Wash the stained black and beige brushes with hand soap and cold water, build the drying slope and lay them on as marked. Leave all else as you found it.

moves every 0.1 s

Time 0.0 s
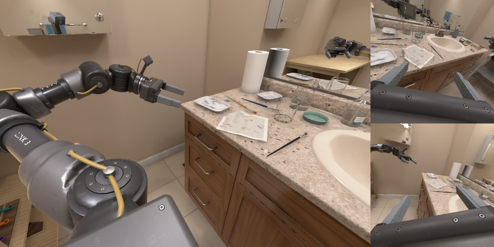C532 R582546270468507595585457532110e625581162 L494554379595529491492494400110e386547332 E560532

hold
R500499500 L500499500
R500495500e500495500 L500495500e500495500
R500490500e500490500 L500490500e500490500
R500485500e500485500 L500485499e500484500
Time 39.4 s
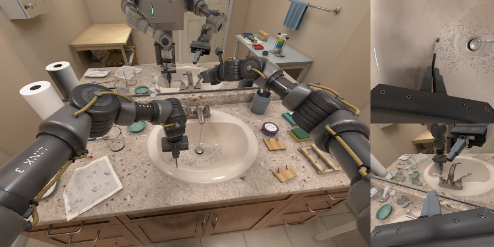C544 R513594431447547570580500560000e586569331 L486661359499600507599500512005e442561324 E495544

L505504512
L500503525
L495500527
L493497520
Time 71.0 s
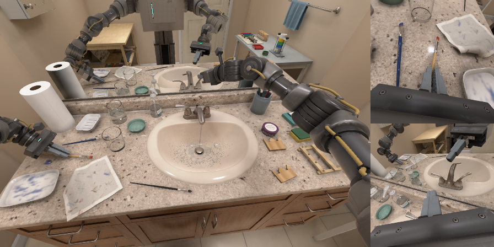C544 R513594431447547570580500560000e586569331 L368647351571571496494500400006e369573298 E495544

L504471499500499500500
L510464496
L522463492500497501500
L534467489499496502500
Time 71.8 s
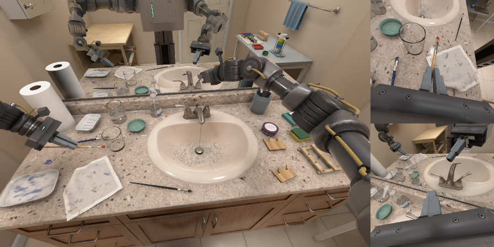C544 R513594431447547570580500560000e586569331 L390624345568574502505499400006e353542282 E495544

L551479493499494502500
L553481496500494502500
L554485498500493502500
L555488501499493502500
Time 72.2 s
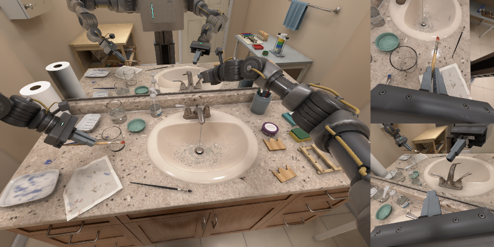C544 R513594431447547570580500560000e586569331 L412616343564576508513499401006e351541278 E495544

L555492504499493502500
L555495507500493502500e517495523
L555499510500493502500
L554503512500493502500
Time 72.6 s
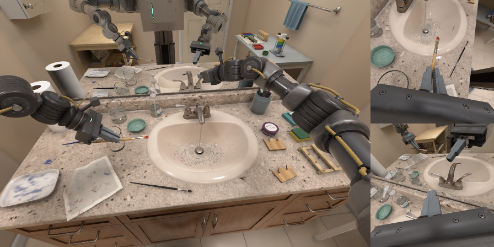C544 R513594431447547570580500560000e586569331 L434614346560578513523499403006e357539287 E495544

L553507515499493502500
L551511518499493503500
L550514521500493503500
L548517522500494503500
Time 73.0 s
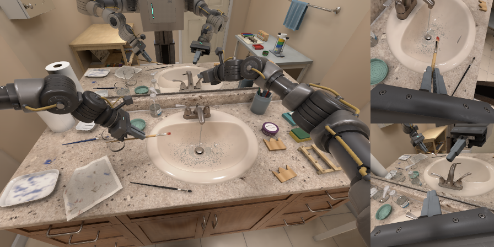C544 R513594431447547570580500560000e586569331 L458619354555581519534499406006e372541302 E495544

L546520523500494502500e545510533
L545522525500494502500e546510530
L543524527500494502500
L541525528500494502500
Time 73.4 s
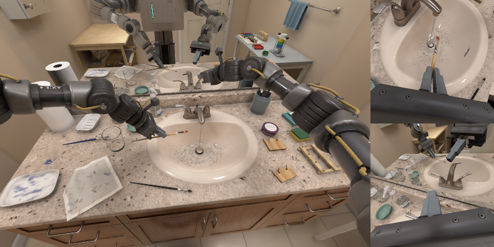C544 R513594431447547570580500560000e586569331 L476628365551583522541499409006e391546315 E495544

L538523526501495502500
L534519522501496502500
L529514518
L525509515
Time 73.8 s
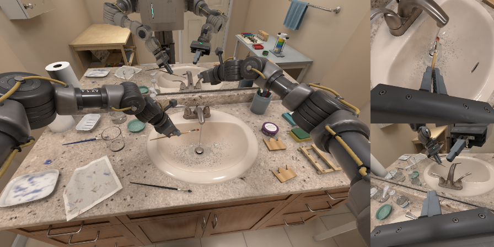C544 R513594431447547570580500560000e586569331 L490635374548584525545500411006e408552322 E495544

L519506510
L513504507
hold
hold
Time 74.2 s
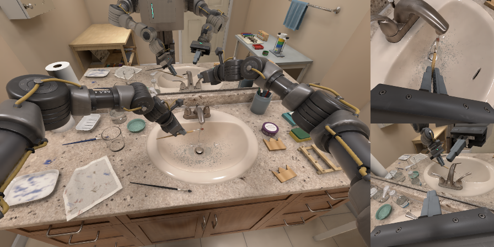C544 R513594431447547570580500560000e586569331 L495637376548584525545500411006e415554323 E495544

hold
hold
L501500500
L502500501
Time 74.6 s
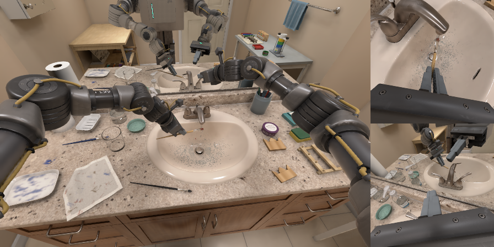C544 R513594431447547570580500560000e586569331 L495637376549584525545500411006e415554323 E495544

L502500501
hold
hold
hold
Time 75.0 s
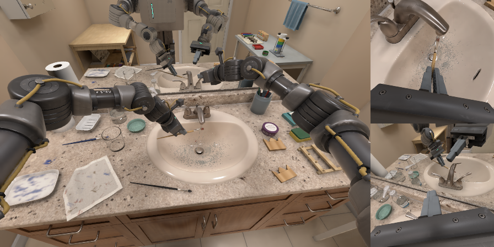C544 R513594431447547570580500560000e586569331 L495637377549584525545500411006e416555323 E495544

hold
hold
hold
R491500499 L492497496
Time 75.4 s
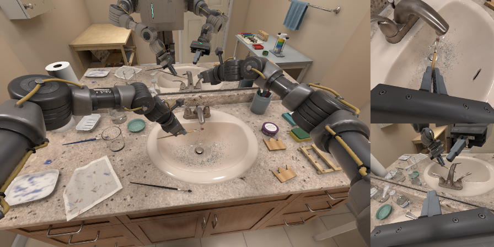C544 R513594431447547571580500560000e586569331 L495637376549584525545500411006e416555323 E495544

R479500497 L482494492
R465500495 L469489494
R455500494 L459485499500500499500
R451501494 L453482508500500498500
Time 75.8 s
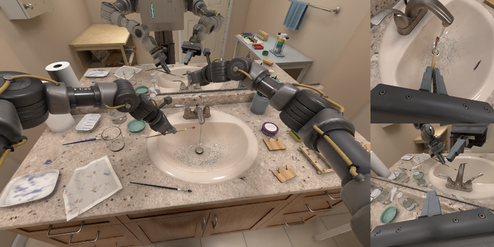C544 R500594429447547570580500560000e578569333 L484633375549584525546500411006e405551321 E495544

R451501494 L453482517
R452501494 L453481522500500499500
R452500495 L453481523501500499500
R452500494 L453481523501500498500
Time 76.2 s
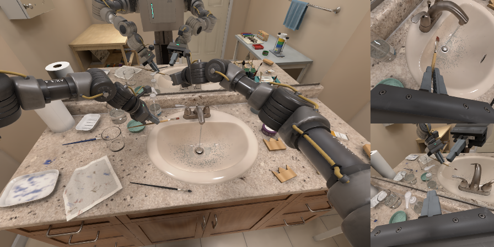C544 R478595426447547570580500560000e563569334 L462624383551582526545500411006e393547316 E495544

R451500493 L453481523
R451501493 L452482523501500499500
R454501495 L453482523501500499500
R462501495 L455482523501500499500
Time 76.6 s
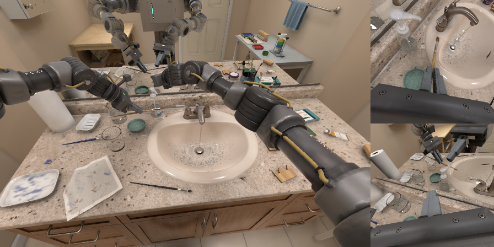C544 R459595424447547570580500560000e545567334 L443617393553581527545500411006e389544314 E495544

R472500496 L460482523501500499500
R486500498 L481486522
R496499499 L504492520
R501499500 L517497515500500500500
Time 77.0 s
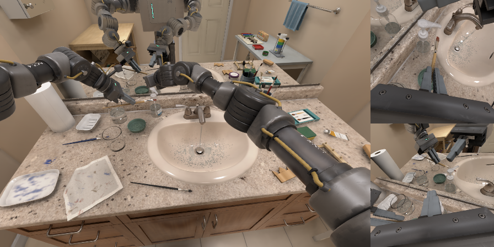C544 R453595423447547571580500560000e538566332 L437612401554580527545500411006e395543316 E495544

L516499510
L508500504
hold
hold
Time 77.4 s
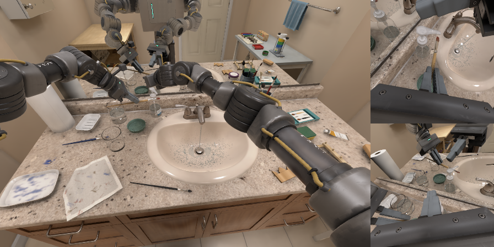C544 R453595423447547571580500560000e537566332 L440612403554580527545500411006e399544318 E495544

hold
hold
hold
hold
